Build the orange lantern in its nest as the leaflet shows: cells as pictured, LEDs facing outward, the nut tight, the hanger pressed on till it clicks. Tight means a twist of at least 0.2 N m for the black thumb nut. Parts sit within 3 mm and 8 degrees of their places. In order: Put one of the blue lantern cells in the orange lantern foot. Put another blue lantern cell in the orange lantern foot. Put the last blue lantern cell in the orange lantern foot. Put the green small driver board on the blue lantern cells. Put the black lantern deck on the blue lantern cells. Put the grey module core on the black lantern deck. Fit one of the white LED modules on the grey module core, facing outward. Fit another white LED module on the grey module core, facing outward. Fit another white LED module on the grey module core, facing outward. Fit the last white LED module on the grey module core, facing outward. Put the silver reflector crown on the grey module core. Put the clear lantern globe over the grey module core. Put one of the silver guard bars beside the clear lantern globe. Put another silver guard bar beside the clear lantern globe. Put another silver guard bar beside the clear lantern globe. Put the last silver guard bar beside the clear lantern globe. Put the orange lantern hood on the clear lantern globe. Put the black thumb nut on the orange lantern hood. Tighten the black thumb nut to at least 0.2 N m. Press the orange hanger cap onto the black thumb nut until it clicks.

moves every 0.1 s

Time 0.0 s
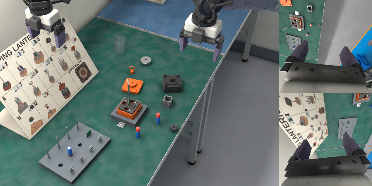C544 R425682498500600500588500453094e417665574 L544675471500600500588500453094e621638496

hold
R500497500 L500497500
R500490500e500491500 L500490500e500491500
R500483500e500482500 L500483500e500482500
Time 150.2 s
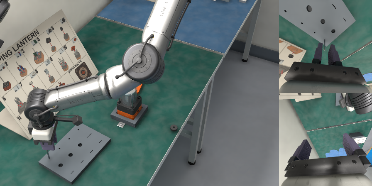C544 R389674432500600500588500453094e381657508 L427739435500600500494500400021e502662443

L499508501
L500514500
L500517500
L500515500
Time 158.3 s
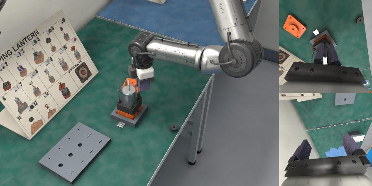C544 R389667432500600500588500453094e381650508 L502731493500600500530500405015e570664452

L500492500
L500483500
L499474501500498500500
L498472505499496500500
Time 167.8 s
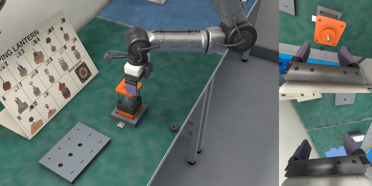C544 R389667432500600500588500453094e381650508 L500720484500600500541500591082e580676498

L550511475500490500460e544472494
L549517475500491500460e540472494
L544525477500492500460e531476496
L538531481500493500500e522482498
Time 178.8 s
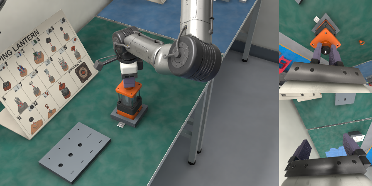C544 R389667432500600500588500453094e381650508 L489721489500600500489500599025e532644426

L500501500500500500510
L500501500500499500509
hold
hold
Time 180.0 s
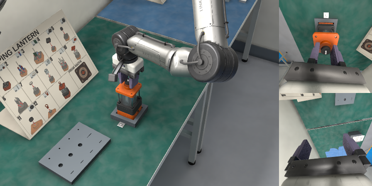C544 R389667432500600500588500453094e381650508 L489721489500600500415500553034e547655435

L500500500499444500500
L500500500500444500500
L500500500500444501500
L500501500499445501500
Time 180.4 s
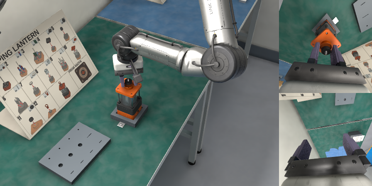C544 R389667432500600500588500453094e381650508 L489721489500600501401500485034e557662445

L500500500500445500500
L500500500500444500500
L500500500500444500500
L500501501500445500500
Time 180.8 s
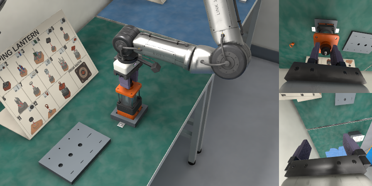C544 R389667432500600500588500453094e381650508 L489721489500600500451500413034e565669457

L500500500499445500500
L500500500499445500500
L500500500500444500500e510511533
L500500500500444500500
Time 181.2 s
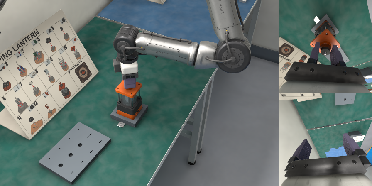C544 R389667432500600500588500453094e381650508 L489721489500600500518500402034e569674471

L500500500499445500500
L500501501499445500500
L500500501500445500500
L500500500500444501500e501508543
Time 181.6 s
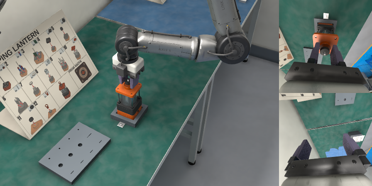C544 R389667432500600500588500453094e381650508 L490722489500600500583500444034e571678488

L500500500499445500500
L500500500499445500500
L499500500500444500500
L499500500500444500500e488502551
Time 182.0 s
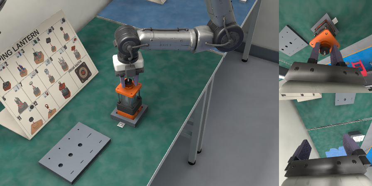C544 R389667432500600500588500453094e381650508 L490721489500600500598500521034e569681508

L500500500499445500500
L500500500499445500500
L500500501500446500500e477496550
L499500501500456500500
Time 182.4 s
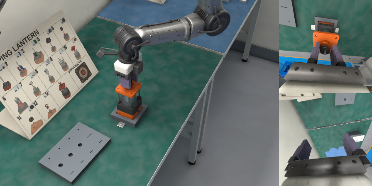C544 R389667432500600500588500453094e381650508 L490722489500600501545499589034e560680529

L499500499499468500466
L499500499499483500500
L500500500499494500500
hold
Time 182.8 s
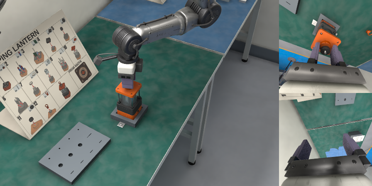C544 R389667432500600500588500453094e381650508 L490722489500600500516500599032e555679537

L500499500500500500500
hold
L499500501500502500500
L499500500500512500500
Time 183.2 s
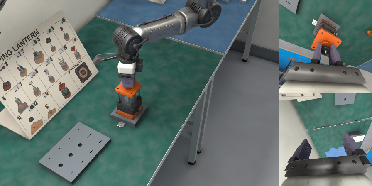C544 R389667432500600500588500453094e381650508 L490722489500600500517500599025e555679537

L500500500500524500500e515504476
L500500500500539500500
L500500500501550500500e525505451
L500500500501556500500
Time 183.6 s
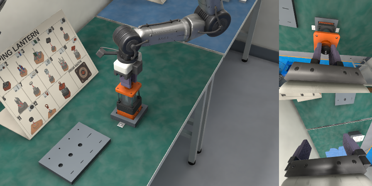C544 R389667432500600500588500453094e381650508 L489722489500600499563500578025e563681523

L500500500501557500500
L500499501500557500500e514499446
L500499501500556500500
L501500500501556499500
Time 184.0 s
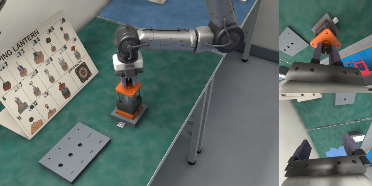C544 R389667432500600500588500453094e381650508 L489721489499600499600501507025e570680501

L501500500501557499500
L501500500500557499500e500491450
L501500500500557499500
L501500500500557499500
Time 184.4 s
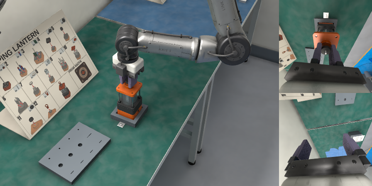C544 R389667432500600500588500453094e381650508 L489721489499600500573500432025e571677481

L501500500500557499500
L501500500500557499500
L501500499500557499500
L500500499500557499500
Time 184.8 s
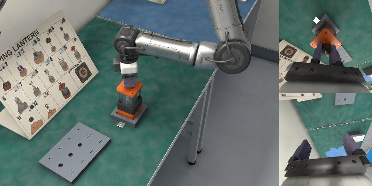C544 R389667432500600500588500453094e381650508 L489721489500600500511500401025e568672465

L500500499499557500500
L500500500499556500500e483485467
L500500500500556500500
L499500500500557500500
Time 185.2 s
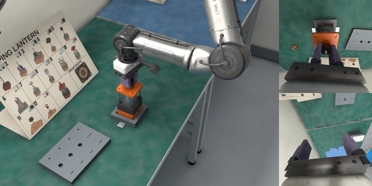C544 R389667432500600500588500453094e381650508 L490721489500600500435500424025e562666452

L499500500500557500500
L499500500500557499500
L500500500500557499500
L500500500500557499500
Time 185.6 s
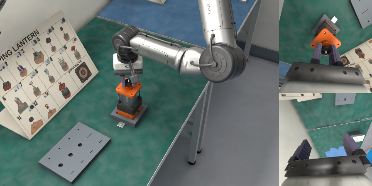C544 R389667432500600500588500453094e381650508 L489722489500600499400500506025e554660441

L500499500501557500500
L500499499501557499500
L500499499500557499500
L500499500500557499500
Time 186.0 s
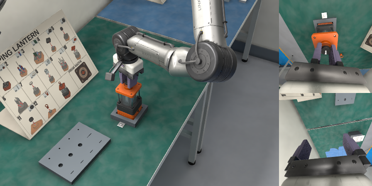C544 R389667432500600500588500453094e381650508 L489722489500600500436500577025e543651432

L500499500500557499500
L500499499500557500500e472482488
L500499499500557500500e484490494
L500499500499557500500e482489495
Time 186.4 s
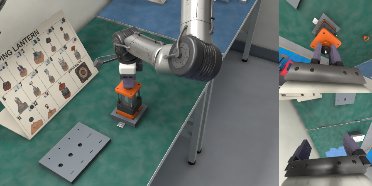C544 R389667432500600500588500453094e381650508 L490722489500600500513500599024e532644426

L499499501499555500500
L499499500500546500500
L499499500500533500500
L500499500500518500500
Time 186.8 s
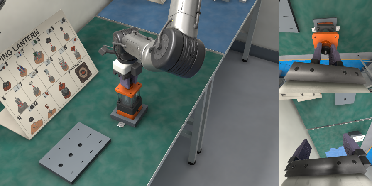C544 R389667432500600500588500453094e381650508 L489722488500600500571500571024e521637423

hold
hold
L500499501500500500500
L500499501500500500510
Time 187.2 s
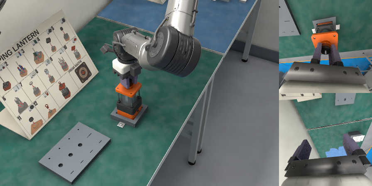C544 R389667432500600500588500453094e381650508 L489722489500600500575500566024e519636423

hold
hold
hold
L500499500
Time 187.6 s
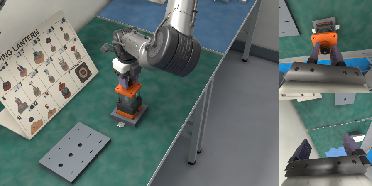C544 R389667432500600500588500453094e381650508 L489721489500600500575500567034e519636423

hold
L500500499500498500500
L500501500500489500500e512508501
L501501500500477500500
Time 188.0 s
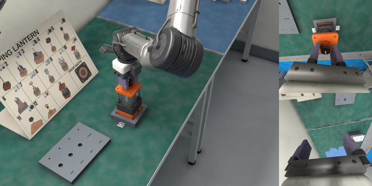C544 R389667432500600500588500453094e381650508 L489722489500600500570500571034e521637424

L501501500500462500500
L500500500500451500500
L500500500500446500500
L500500500500445500500
